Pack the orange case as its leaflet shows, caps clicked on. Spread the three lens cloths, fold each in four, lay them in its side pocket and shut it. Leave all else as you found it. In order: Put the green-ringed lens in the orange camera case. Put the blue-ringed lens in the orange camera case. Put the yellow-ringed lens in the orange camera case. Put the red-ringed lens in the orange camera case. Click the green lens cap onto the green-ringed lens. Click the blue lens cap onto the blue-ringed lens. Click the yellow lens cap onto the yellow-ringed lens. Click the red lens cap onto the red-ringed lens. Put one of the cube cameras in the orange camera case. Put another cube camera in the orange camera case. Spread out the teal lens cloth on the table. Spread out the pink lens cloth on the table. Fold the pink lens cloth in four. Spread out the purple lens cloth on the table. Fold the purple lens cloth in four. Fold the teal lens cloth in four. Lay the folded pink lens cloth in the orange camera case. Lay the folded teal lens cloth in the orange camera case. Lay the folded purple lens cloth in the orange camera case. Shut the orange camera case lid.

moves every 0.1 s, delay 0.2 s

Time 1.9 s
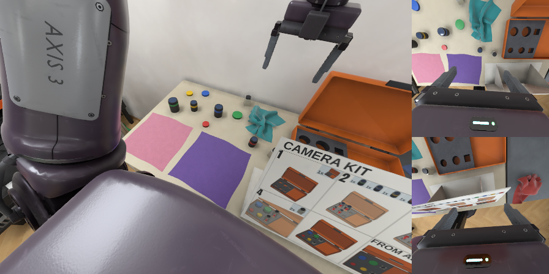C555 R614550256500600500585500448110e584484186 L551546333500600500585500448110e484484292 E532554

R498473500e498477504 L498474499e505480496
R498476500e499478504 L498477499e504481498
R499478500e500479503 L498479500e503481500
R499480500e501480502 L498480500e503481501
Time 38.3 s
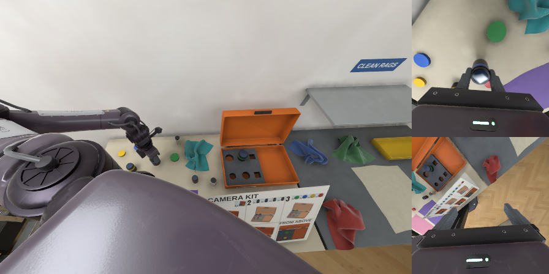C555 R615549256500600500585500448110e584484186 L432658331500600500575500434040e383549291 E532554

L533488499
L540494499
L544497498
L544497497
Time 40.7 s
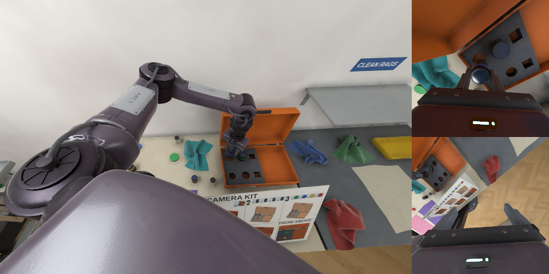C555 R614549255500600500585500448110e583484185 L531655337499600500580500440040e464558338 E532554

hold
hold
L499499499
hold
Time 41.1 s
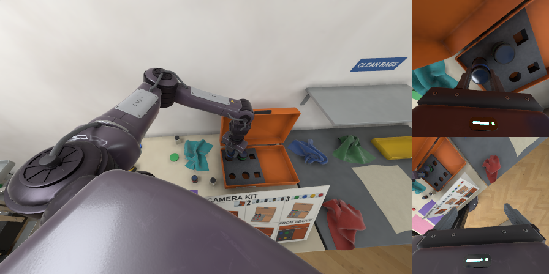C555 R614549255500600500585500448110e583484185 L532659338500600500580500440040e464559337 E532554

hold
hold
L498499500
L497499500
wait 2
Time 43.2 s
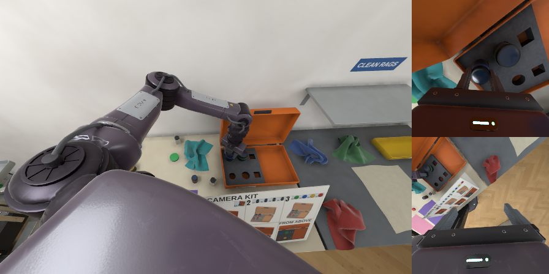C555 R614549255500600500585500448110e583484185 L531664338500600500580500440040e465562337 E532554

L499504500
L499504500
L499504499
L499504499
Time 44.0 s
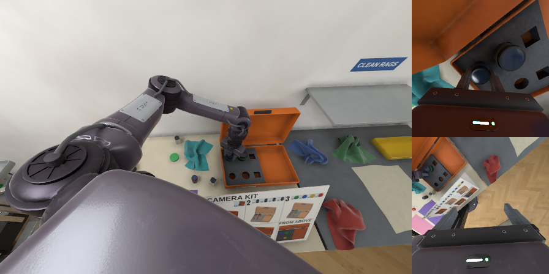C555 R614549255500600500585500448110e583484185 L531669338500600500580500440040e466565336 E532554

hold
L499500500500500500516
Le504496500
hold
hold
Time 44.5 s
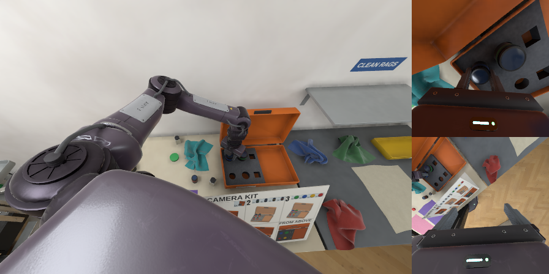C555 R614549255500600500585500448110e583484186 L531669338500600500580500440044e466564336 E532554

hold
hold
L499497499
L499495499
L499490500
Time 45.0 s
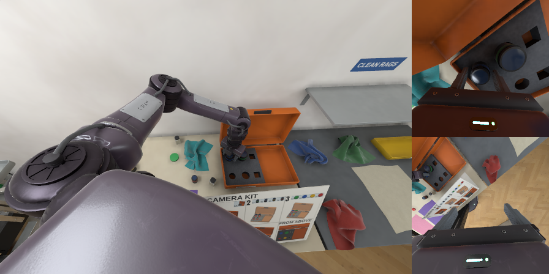C555 R614549255500600500585500448110e583484185 L531669338500600500580500440056e466563336 E532554

L499485500
L499481499
L498480499
L498483499
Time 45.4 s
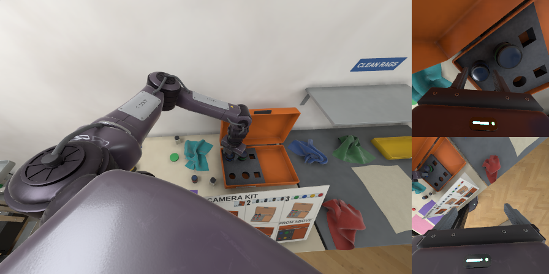C555 R614549255500600500585500448110e583484185 L531664338500600500580500440056e465561337 E532554

L499489499
L499494500
hold
hold
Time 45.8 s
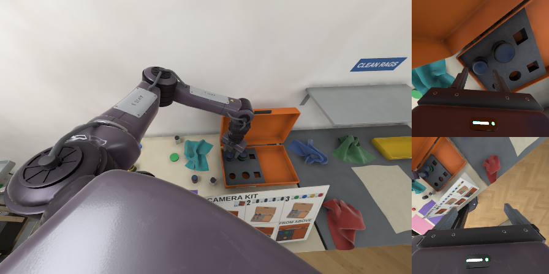C555 R614549255500600500585500448110e583484186 L531658338500600500580500440056e464558338 E532554

hold
hold
L496497498500500500506
L492495497500501500500
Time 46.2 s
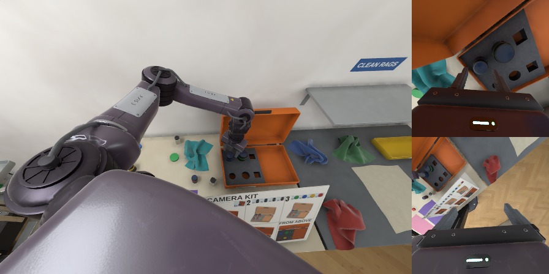C555 R614549255500600500585500448110e583484185 L531657338500600500580500440056e464558338 E532554

L486491495500502500500
L480487493500503500500
L472484492500504500500
L465484491500505500500
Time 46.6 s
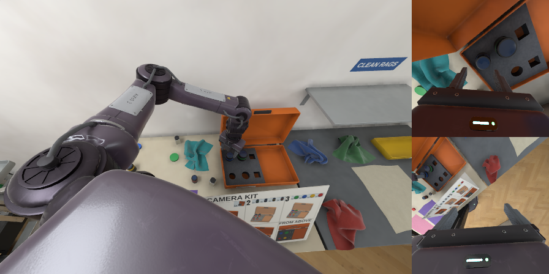C555 R614549255500600500585500448110e583484185 L526654336500600500578500438062e458556339 E532554

L462489492
L459495493500501500500e463493497
L458499494
L458501494
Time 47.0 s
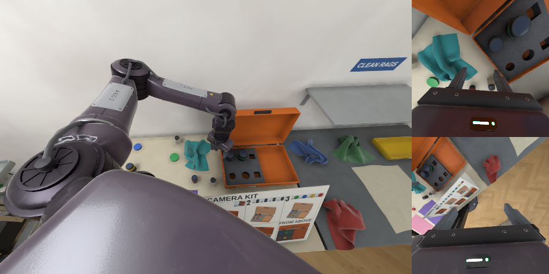C555 R614549255500600500585500448110e583484186 L509649333500600500575500434062e441553338 E532554

L457502493
L457502494
L457501495
L457501496
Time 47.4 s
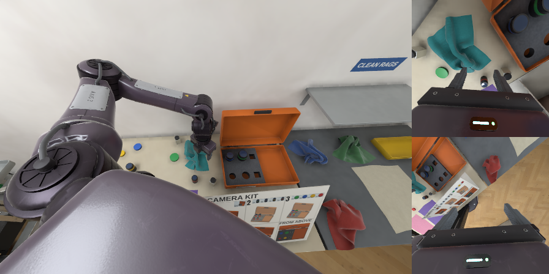C555 R614549255500600500585500448110e584484186 L491650330500600500575500434062e423552333 E532554

L458501497
L458500498
L458500498
L458501498
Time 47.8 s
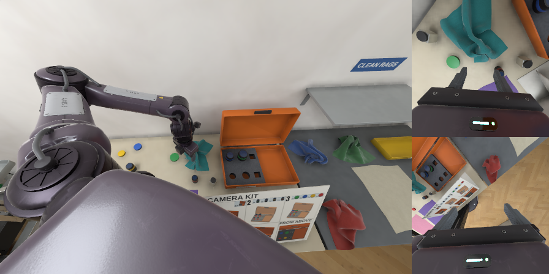C555 R614549255500600500585500448110e584484186 L472650329500600500575500434062e405551322 E532554

L457501498
L457500498
L458500498
L458500498
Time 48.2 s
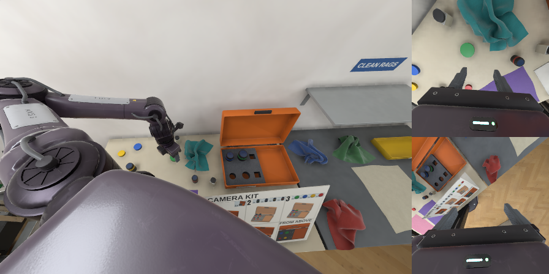C555 R615549256500600500585500448110e584484186 L453651329500600500575500434062e391550306 E532554

L458501497e482498462
L459502497e485499462
L459503496
L459505495
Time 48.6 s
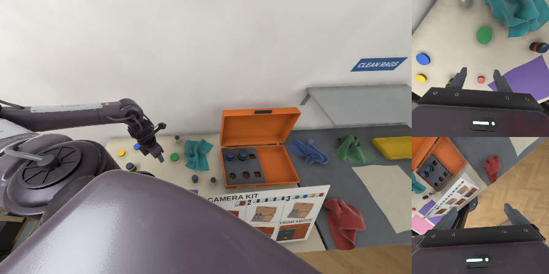C555 R615548256500600500585500448110e584484186 L435651328500600500575500434062e382548288 E532554

L458507494
L459506494
L460507494e496497476
L460507493
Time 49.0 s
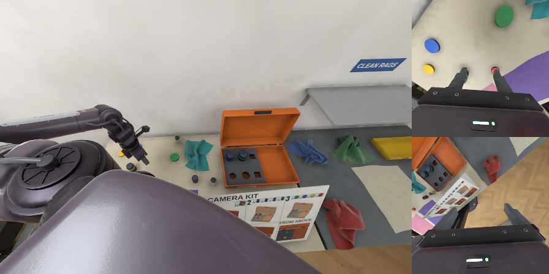C555 R615549256500600500585500448110e585484186 L416655326500600500575500434062e379546276 E532554

L466506493
L474505494
L483503497
L490501498
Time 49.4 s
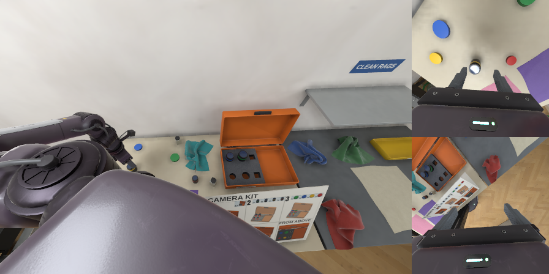C555 R615550256500600500585500448110e585485186 L401659324500600500575500434062e378546269 E532554

L496500499
L499499499
hold
hold
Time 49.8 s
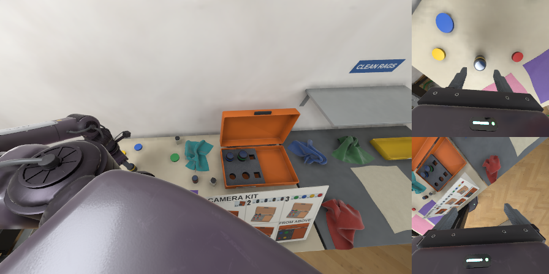C555 R615550256500600500585500448110e585485186 L398659324500600500575500434062e378545268 E532554

hold
hold
L501499499
L502499499
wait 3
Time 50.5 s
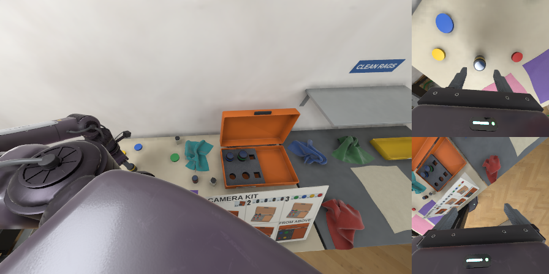C555 R615550256500600500585500448110e585485186 L399659324500600500575500434062e378545268 E532554

L500501498500500500497
L500504498
L500509499
L500513500
L500517500
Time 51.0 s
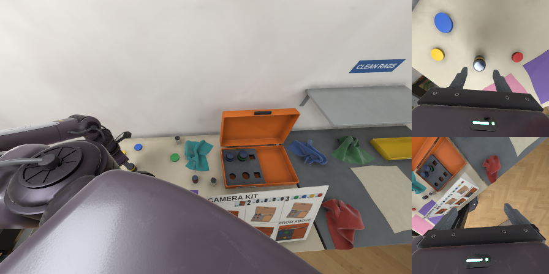C555 R615550256500600500585500448110e585485186 L399661324500600500575500434059e378546269 E532554

L500521500
L500519499
L499514499
L499509499e501505504
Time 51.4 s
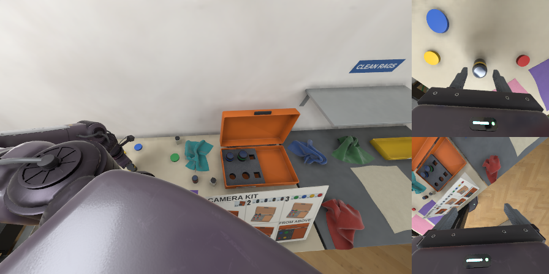C555 R615550256500600500585500448110e585485186 L399670324500600500575500434059e379547276 E532554

L500505499
hold
hold
L500500499501500500467
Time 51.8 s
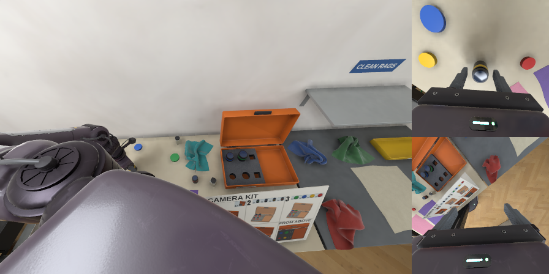C555 R615550256500600500585500448110e585485186 L398673324500600500575500434059e379549277 E532554

hold
hold
hold
hold
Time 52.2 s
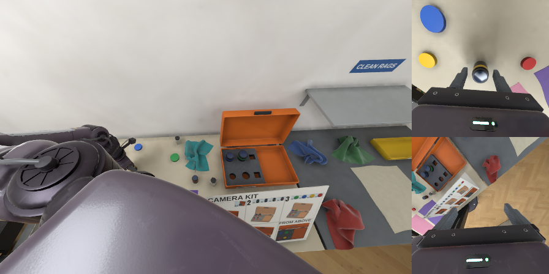C555 R615550256500600500585500448110e585485186 L398673325500600501575500434048e379549277 E532554

hold
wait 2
L501495499
L501490499
L501482499
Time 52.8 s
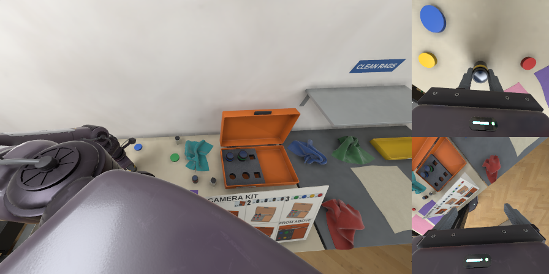C555 R615550256500600500585500448110e585485186 L398673324500600501575500434035e379549276 E532554

L502474498499501500500
L504467499
L507464500
L515469501e499499489
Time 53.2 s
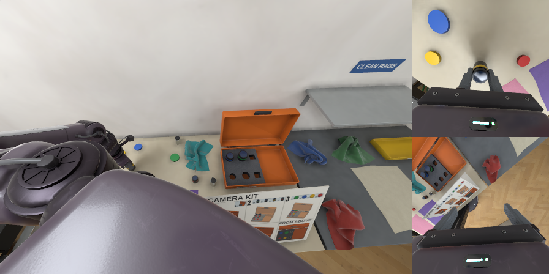C555 R615550256500600500585500448110e585485186 L399664324500600500575500433035e379546271 E532554

L524478502
L533488504
L540494504
L543497505
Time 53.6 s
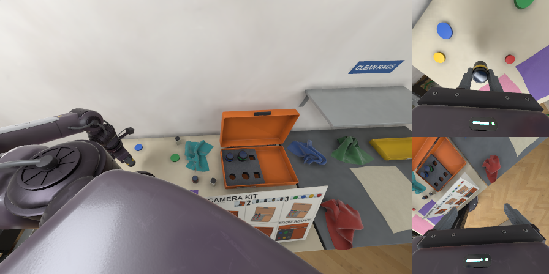C555 R615551256500600500585500448110e586485186 L407653326500600500575500433035e379547270 E532554

L544498505500500499500
L543497504e507507532
L544497502e510507535
L544498501e514506538
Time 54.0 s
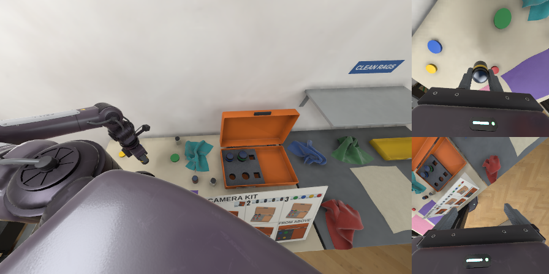C555 R615551256500600500585500448110e585485186 L426652328500600500575500433035e381549283 E532554

L543498500
L544498498
L544499495
L543499494
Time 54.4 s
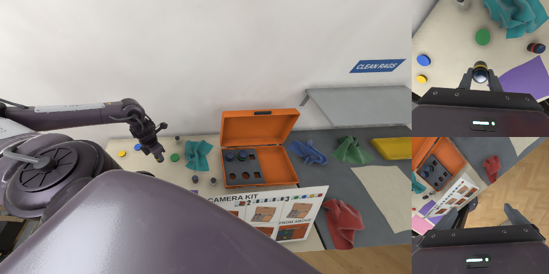C555 R615550256500600500585500448110e585485186 L445651329500600500575500433035e388550301 E532554

L543498494
L543498494
L544499495e539500538
L544499495e543500535
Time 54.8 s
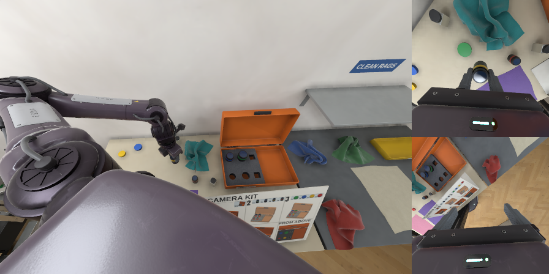C555 R615550256500600500585500448110e585485186 L465651327500600500575500433035e400551318 E532554

L543499494
L543499493
L543499493
L542499492
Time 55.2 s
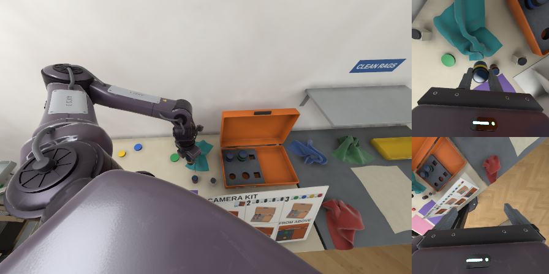C555 R614550255500600500585500448110e584485185 L484651325500600500575500433035e419552331 E532554

L543499492
L543500491e548504511
L543500491e548502508
L542500491e546504504
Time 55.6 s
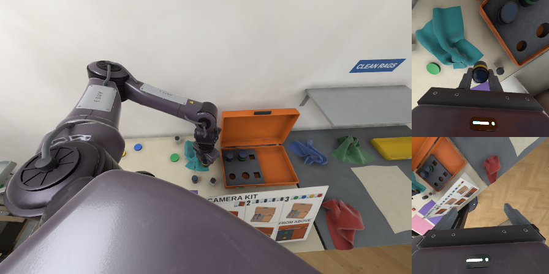C555 R614550255500600500585500448110e584485185 L504651322500600500575500433035e440554338 E532554

L542500491e544505501
L542499491e543505498
L542499492e544503495
L541500492e544503492
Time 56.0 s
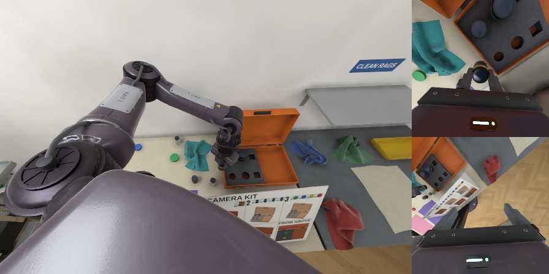C555 R614550255500600500585500448110e584485185 L523651318500600500575500433035e460556338 E532554

L541501492e541503490
L538505492
L532510492
L520516494
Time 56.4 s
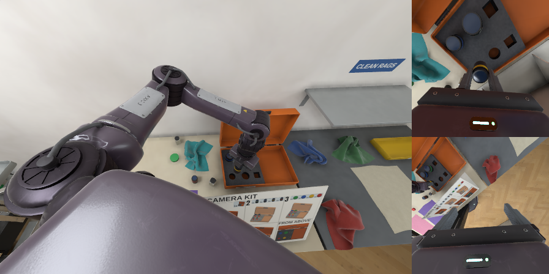C555 R614550255500600500585500448110e584485185 L542652314500600500575500433035e478558334 E532554

L509520496
L503516497
L501509499
L500504500
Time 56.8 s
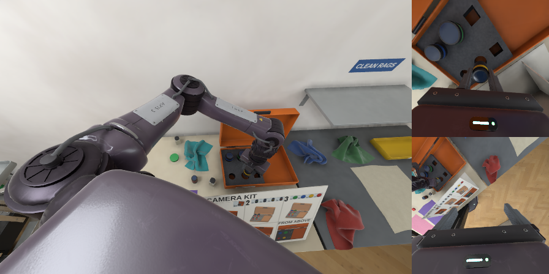C555 R614550255500600500585500448110e584485185 L550660312500600500575500433035e484563331 E532554

hold
L499499499
hold
hold
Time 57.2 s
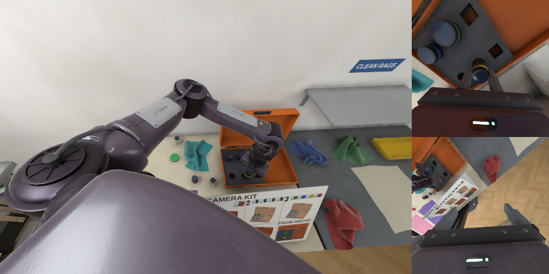C555 R614550255500600500585500448110e584485185 L550662312500600500575500433035e485563330 E532554

hold
L497499501
hold
hold
hold
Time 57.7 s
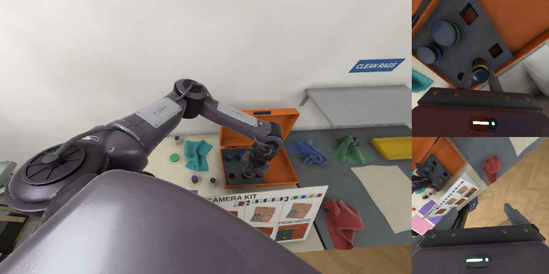C555 R614550255500600500585500448110e584485185 L550662312500600500575500433035e484563330 E532554

L498499500
L498500502
L498501502
L498501501
L499502500
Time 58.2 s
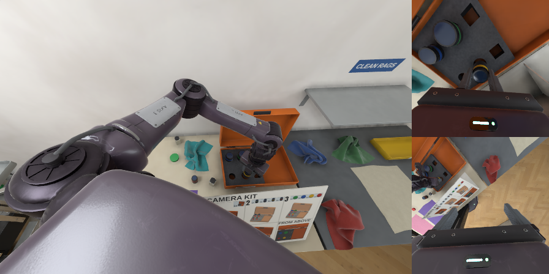C555 R614550255500600500585500448110e584485185 L550662313500600500575500433035e484564330 E532554

L499503500
L499504499
L498504499
L498504499
